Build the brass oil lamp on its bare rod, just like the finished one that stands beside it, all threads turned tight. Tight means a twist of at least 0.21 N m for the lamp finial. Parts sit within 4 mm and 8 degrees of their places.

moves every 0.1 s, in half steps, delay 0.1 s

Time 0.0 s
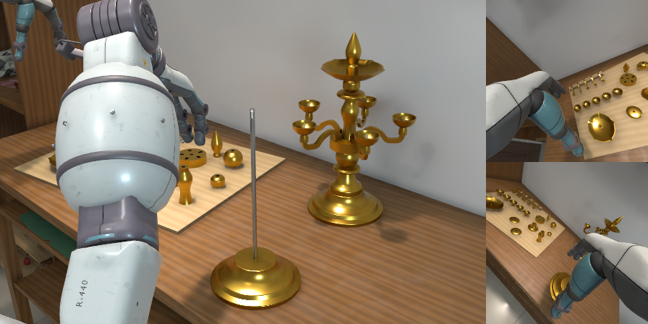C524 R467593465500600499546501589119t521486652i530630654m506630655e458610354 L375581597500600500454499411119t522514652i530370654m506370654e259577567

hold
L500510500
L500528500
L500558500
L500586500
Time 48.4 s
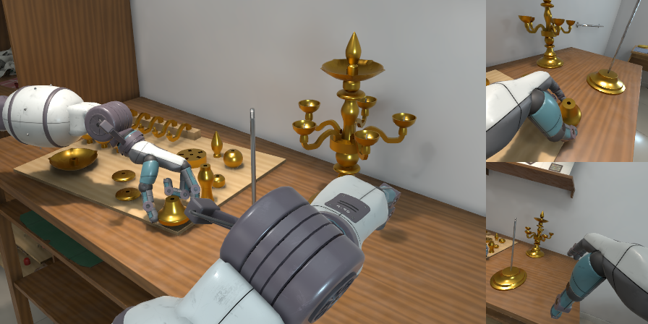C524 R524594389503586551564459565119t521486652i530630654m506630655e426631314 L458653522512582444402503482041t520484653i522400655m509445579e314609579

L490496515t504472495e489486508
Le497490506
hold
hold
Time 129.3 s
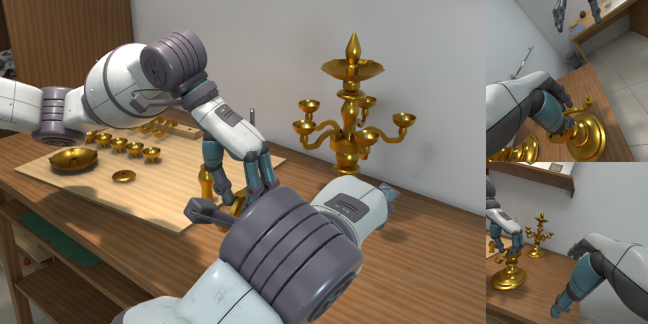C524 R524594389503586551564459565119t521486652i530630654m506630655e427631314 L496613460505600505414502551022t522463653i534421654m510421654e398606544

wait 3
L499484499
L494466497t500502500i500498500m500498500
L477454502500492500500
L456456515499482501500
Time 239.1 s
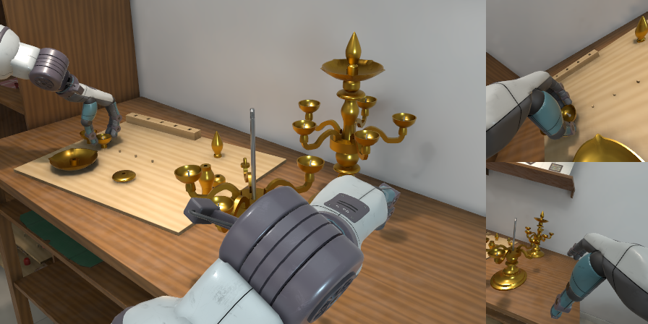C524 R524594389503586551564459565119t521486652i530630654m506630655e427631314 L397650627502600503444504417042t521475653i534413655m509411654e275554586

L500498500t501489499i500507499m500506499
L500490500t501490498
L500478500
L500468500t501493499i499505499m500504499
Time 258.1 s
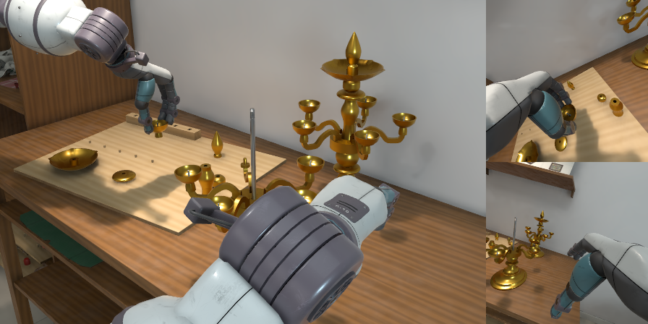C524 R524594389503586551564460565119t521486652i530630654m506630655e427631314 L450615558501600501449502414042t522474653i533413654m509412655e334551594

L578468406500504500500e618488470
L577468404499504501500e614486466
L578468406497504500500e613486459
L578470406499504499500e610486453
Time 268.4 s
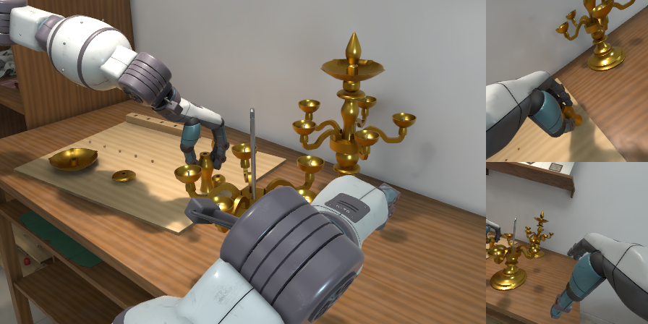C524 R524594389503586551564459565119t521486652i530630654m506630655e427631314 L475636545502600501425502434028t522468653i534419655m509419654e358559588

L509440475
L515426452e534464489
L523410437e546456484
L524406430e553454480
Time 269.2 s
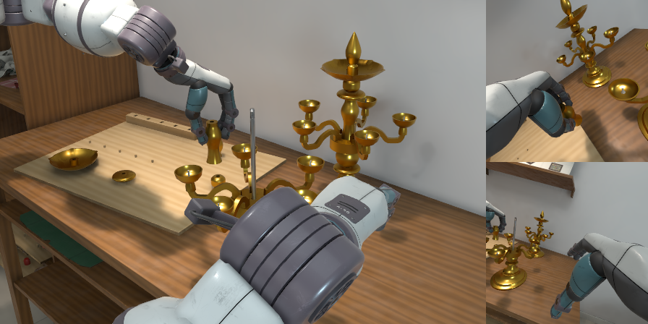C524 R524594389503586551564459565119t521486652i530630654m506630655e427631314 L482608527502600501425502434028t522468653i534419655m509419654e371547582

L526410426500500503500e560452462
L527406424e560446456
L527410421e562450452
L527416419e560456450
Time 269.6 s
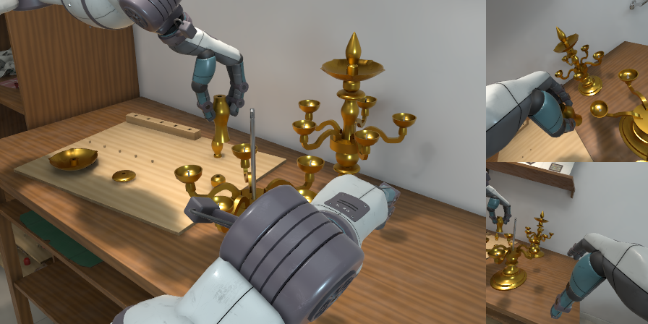C524 R524594389503586551564459565119t521486652i530630654m506630655e427631314 L487590512501600501425502434028t522468653i534419655m509419654e383537575

L529418417e562454443
L530418416e559452440
L530422413e558452436
L530426410e558454431
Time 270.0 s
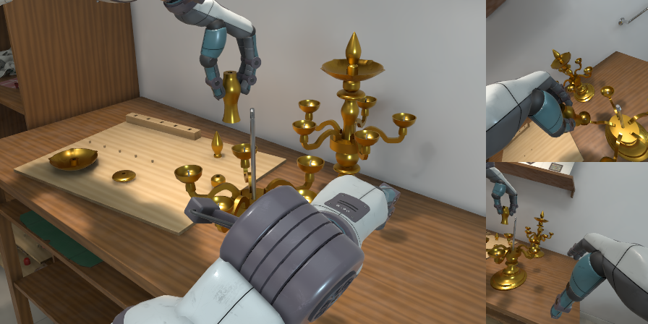C524 R524594389503586551564459565119t521486652i530630654m506630655e427631314 L493574496501600501425502434028t522468653i534419655m509419654e396528564

L533426410e557450423
L530432416e551458426
L524446430500502500500e539466440
L515470449e528480457
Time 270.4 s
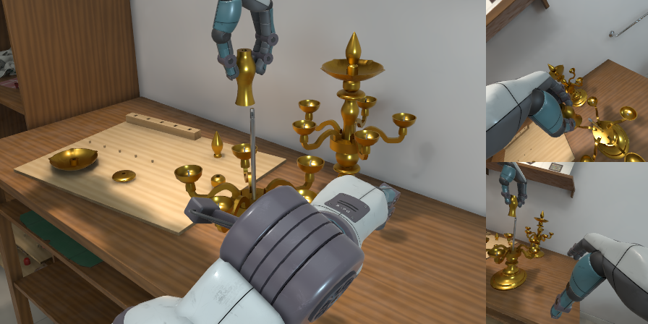C524 R524594389503586551564459565119t521486652i530630654m506630655e427631314 L500560478501600501425501434028t522468653i534419655m509419654e407519549

L509498475e516496479
L503516492e506506494
L501522501
L499510501
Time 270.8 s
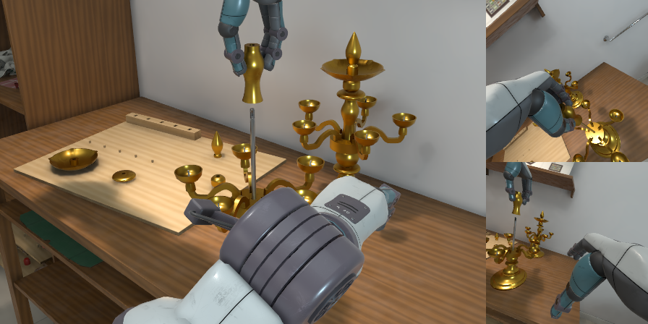C524 R524594389503586551564459565119t521486652i530630654m506630655e427631314 L502558471500600501424501435028t522468653i534419655m509419654e411517543

hold
hold
hold
hold
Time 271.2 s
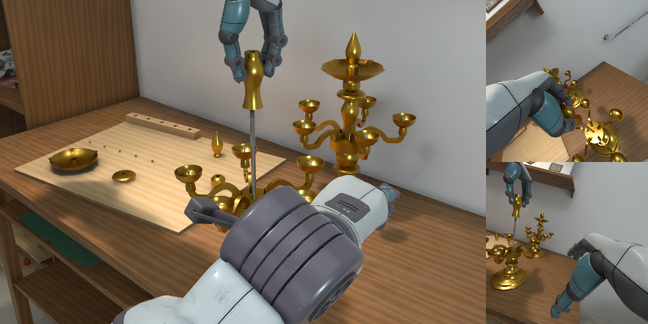C524 R524594389503586551564459565119t521486652i530630654m506630655e427631314 L502560471501600501424501435028t522468653i534419655m509419654e411518544

hold
L499498501
L497500500t501479494
L497500500499500499500
hold
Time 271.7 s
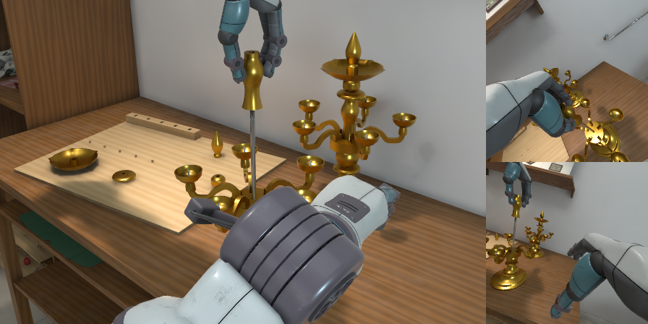C524 R524594389503586551564459565119t521486652i530630654m506630655e427631314 L502560471501600501424501435028t522468653i534419655m509419654e411518544

L499500501
L499504499
L499508499
L499506499
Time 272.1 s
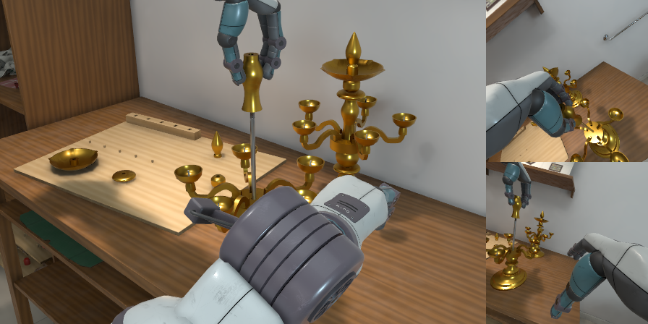C524 R524594389503586551564459565119t521486652i530630654m506630655e427631314 L502561471501600501424501435028t522468653i534419655m509419654e411519545

L500502500
hold
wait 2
L499506499501500499500
L500516500
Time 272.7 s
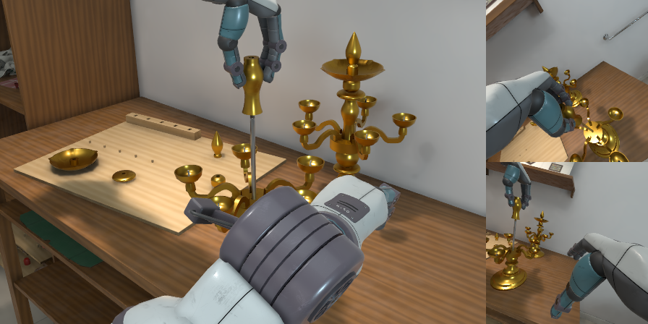C524 R524594389503586551564459565119t521486652i530630654m506630655e427631314 L502562471501600501424501435028t522468653i534419655m509419654e411519545

L499530501493500496500
L498538504485500490500
L494546508475500485500e475554549
L493548510469500482500e466564557
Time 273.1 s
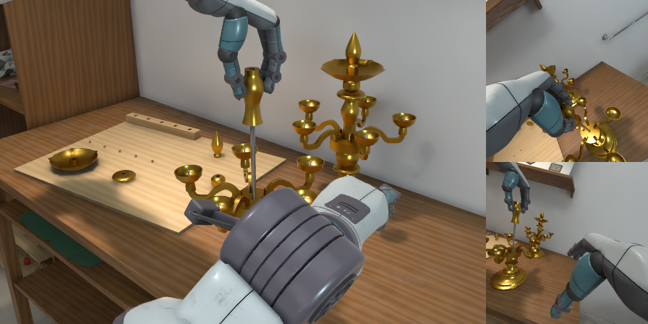C524 R524594389503586551564459565119t521486652i530630654m506630655e427631314 L502568471505600497424501435028t522468653i534419655m509419654e410524548

L494548508465500481500e459574561
L496550507465500481500e456584561
L496558507471500484500e461578549
L496568504478500488500t501478494m500508498e470572535
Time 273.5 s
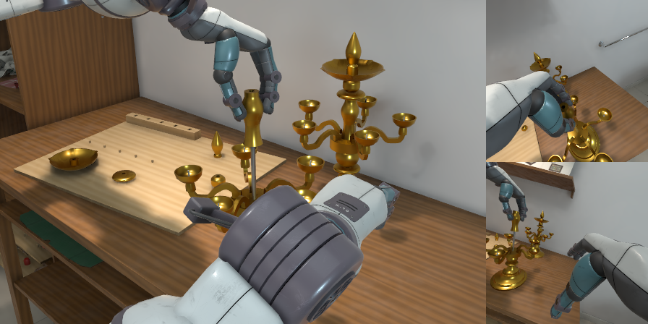C524 R524594389503586551564459565119t521486652i530630654m506630655e426631314 L502577472517595476424497435028t522468653i534419655m508420653e403538559

L499576501e480560522
L499586501e490556510
L499580501e494548506
L499564501e494536503
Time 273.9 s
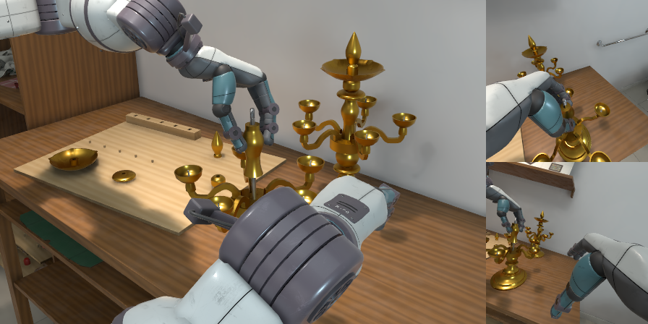C524 R524594389503586551564459565119t521486652i530630654m506630655e427631314 L502593472522592467424495435028t521468653i534419655m509420654e399551564

L499546501e497526500
L500526503t501484496i499509497m500506498e497514500
L499510501t500494499i500503499m500502499e497506503
Lt500501500i500499500m500499500
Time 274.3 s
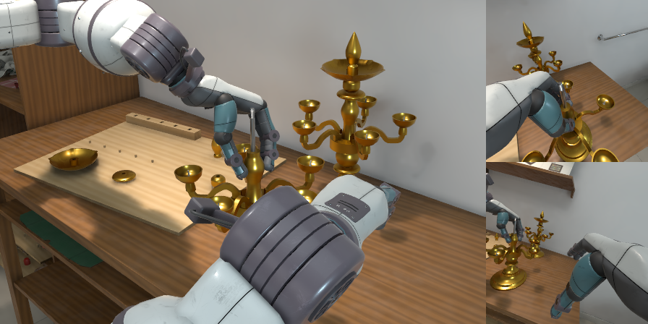C524 R524594389503586551564459565119t521486652i530630654m506630655e426631314 L502603472522592467424495435028t521468653i534419655m509420653e398557564

hold
Lt500501500i499499500m500499500
Lm500499500
Lt500502500i500497500m500497500
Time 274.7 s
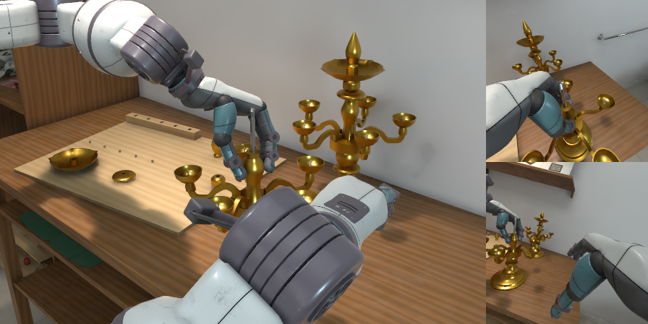C524 R524594389503586551564459565119t521486652i530630654m506630655e426631314 L502604472522592467424495435032t521470653i534417655m509418653e398557564

Lt500507500i500491500m500493501
Lt500510500i500488500m500491501
Lt500506500i500492500m500492501
Lt500501500i500498499
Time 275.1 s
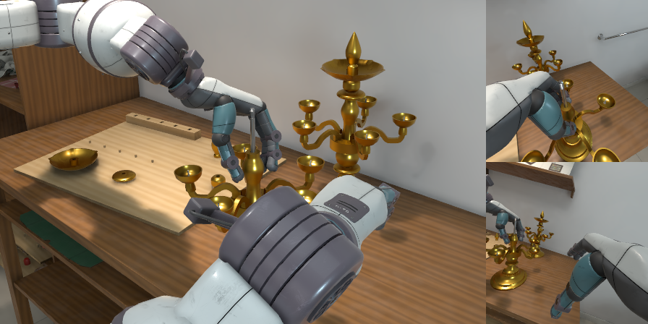C524 R524594389503586551564459565119t521486652i530630654m506630655e426631314 L502604472522592467424495435048t521477653i534407655m509411654e398557564

L500500500
Li500501500
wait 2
L491494511
L480484525t500502500i500498500m500498500
L459470550t500505500i500495500m500495500e454480539
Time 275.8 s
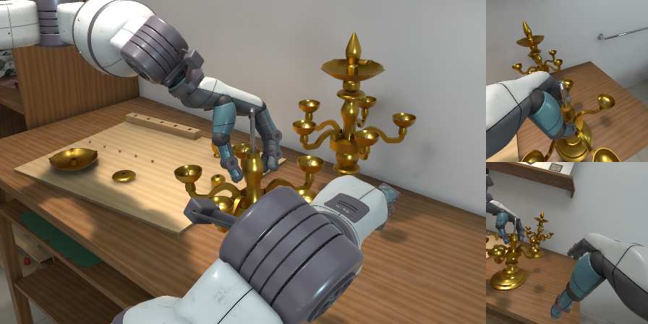C524 R524594389503586551564459565119t521486652i530630654m506630655e426631314 L501603472522592467424495435049t521477653i534407655m509408655e398557564

L442460569503500503500t500508500i500492500m500492500e435468554
L433456592507500510500e424458556
L430462603512500519500e425456552
L430476606515498522500e425458546
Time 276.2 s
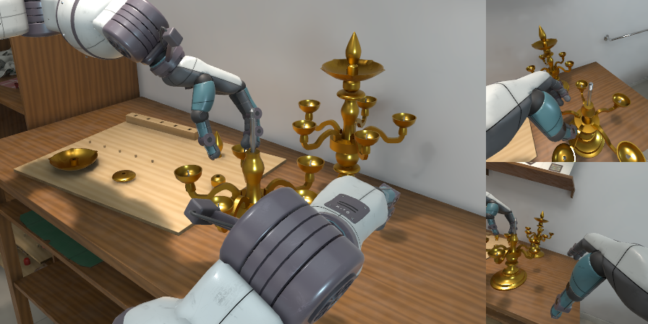C524 R524594389503586551564459565119t521486652i530630654m506630655e427631314 L491597485520593469424495435062t521483653i534400655m509400655e386552574

L426496604515498524500e426466541
L423510602516500526500e426476538
L419528600516500526500e426488535
L414546596516500526500e430502531
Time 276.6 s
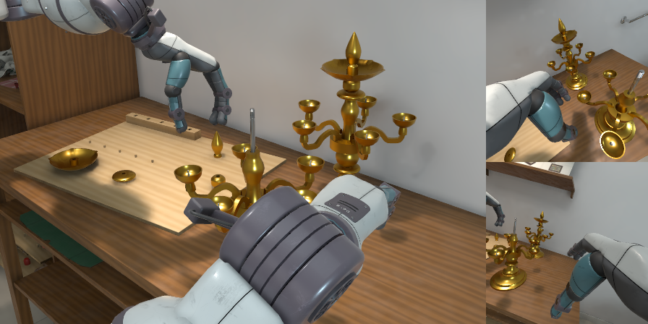C524 R524594389503586551564459565119t521486652i530630654m506630655e426631314 L475594506507597478426490433065t521485653i534399655m509399655e370545583

L417544593515500524500e427498528
L416554589515500527500e430502525
L417554587515498524500e430504523
L417560587515498524500e433510520
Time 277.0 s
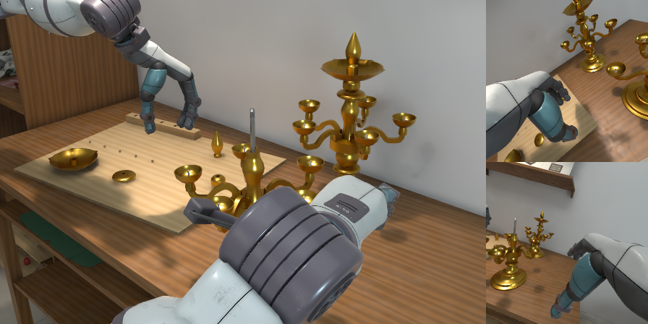C524 R524594389503586551564459565119t521486652i530630654m506630655e426631314 L458603525490599488428485432065t521485653i534399655m509399655e355545589

L419560586515500524500e436510517
L418560584515500524500e440510513
L418562584515500524500e437512513
L418560584515498524500e440514510
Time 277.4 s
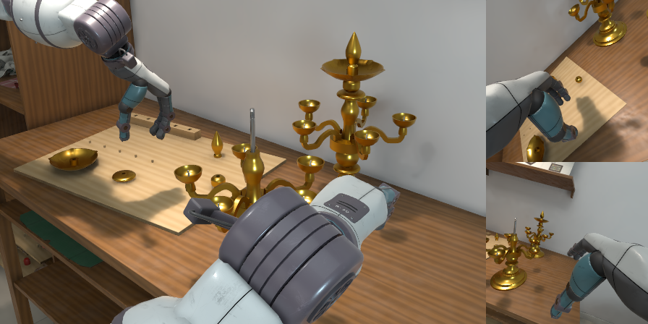C524 R524594389503586551564459565119t521486652i530630654m506630655e426631314 L440615543474597498432480430065t521485653i534399655m509399655e341548592

L419560583515498524500e440514510
L419562580514498523500e443512507
L423564579512500521500
L441566562511500517500
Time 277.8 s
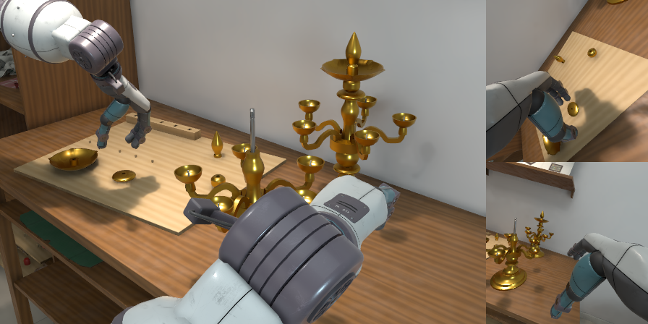C524 R524594389503586551564459565119t521486652i530630654m506630655e427631314 L422628560459591506436475427065t521485653i534399655m509399655e329550594

L461574540508500511500
L483564517
L497546506
L500524500
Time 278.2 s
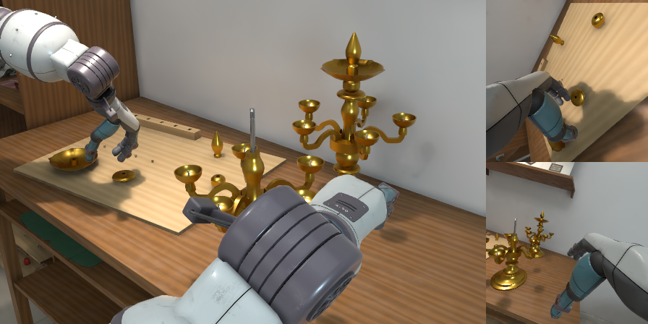C524 R524594389503586551564459565119t521486652i530630654m506630655e427631314 L413641570451586510438474426065t521485653i534399655m509399655e324555594

hold
hold
hold
hold
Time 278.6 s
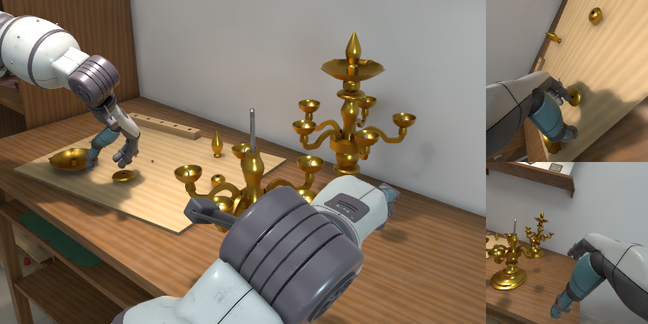C524 R524594389503586551564459565119t521486652i530630654m506630655e427631314 L413644570451586511438474426065t521485653i534399655m509399655e324557594

L501510501501500501500e508496500
L500522500
L500524500
L500520500
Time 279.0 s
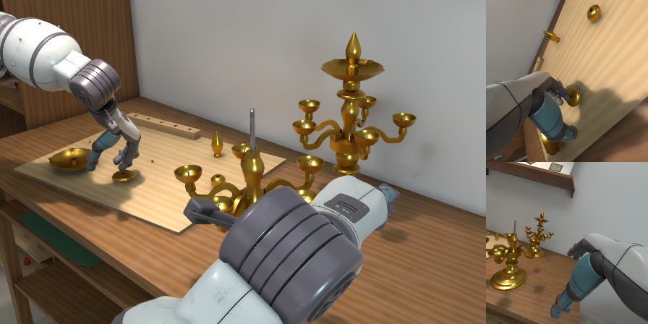C524 R524594389503586551564459565119t521486652i530630654m506630655e427631314 L413647570450586511438474426065t521485653i534399655m509399655e325556594

hold
L500506497
L507502485499502501500
L516502471499504501500
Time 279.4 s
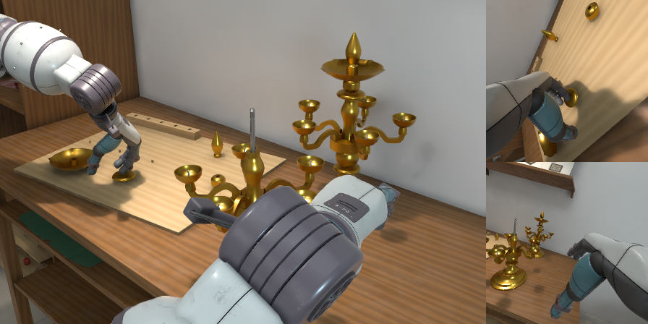C524 R524594389503586551564459565119t521486652i530630654m506630655e427631314 L413648569451586512438475425065t521485653i533399655m509399655e326558594

L528502454499506501500i501500500
L537502443500508500500e557504493
L540502437500508500500e565504490
L540502437499508501500e568504487
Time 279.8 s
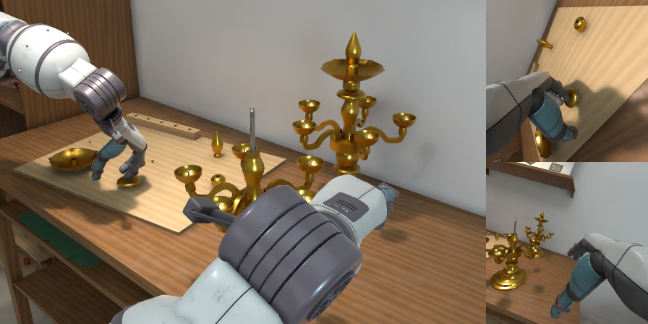C524 R524594389503586551564459565119t521486652i530630654m506630655e427631314 L419648561451586514436475428065t521485653i533399655m509399655e333559593

L538504439499508501500i501499500e561510489
L538502439497508500500i502499500e563508484
L538504439499508501500i502499500e563508484
L538504439499510501500e563510482
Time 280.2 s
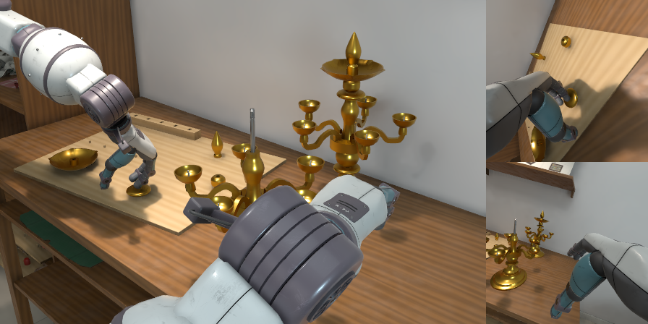C524 R524594389503586551564459565119t521486652i530630654m506630655e427631314 L426649549451586516432474431065t521485653i533399655m509399655e346560591

L540504437499508501500e564508480
L538504439497508500500i502498500
L538504439499508501500i503498500
L538504439499508501500
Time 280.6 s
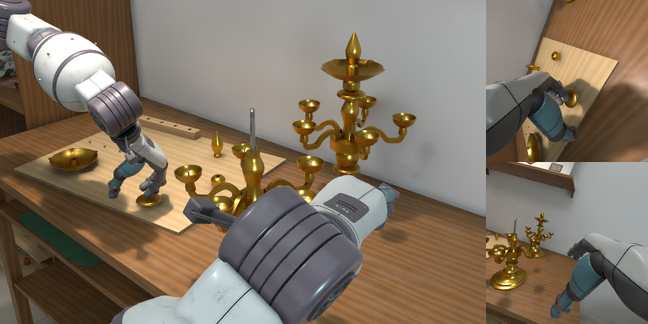C524 R524594389503586551564459565119t521486652i530630654m506630655e427631314 L434649537452586518429475435065t521485653i533400654m509399655e359561587

L540504437499508501500i503497500e564506472
L540504437497510500500
L541504439499510501500
L539504440499510501500i502497501
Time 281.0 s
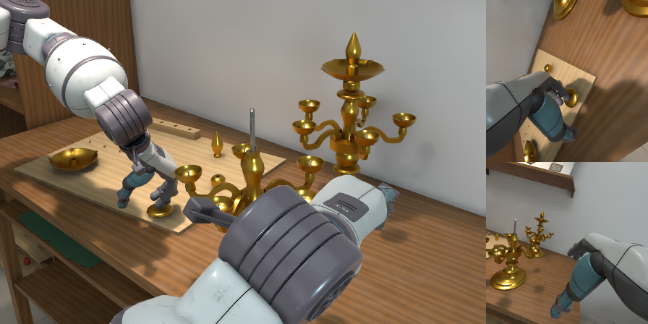C524 R524594389503586551564459565119t521486652i530630654m506630655e427631314 L442649525454586521425475439065t521485653i534400654m509399655e372563581

L539504440499508501500e557508464
L538506439497508500500e555506464
L534506446497508500500e547504468
L525506457i503497500
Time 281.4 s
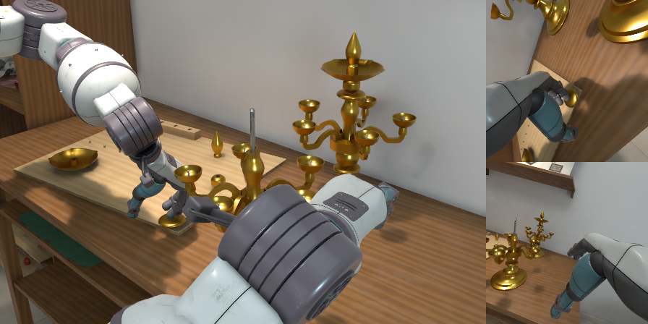C524 R524594389503586551564459565119t521486652i530630654m506630655e427631314 L449649514455586523423475442065t521485653i533399655m509399655e383565574

L515506475497504503500
L507504490
L501494499
L500486500497504500500
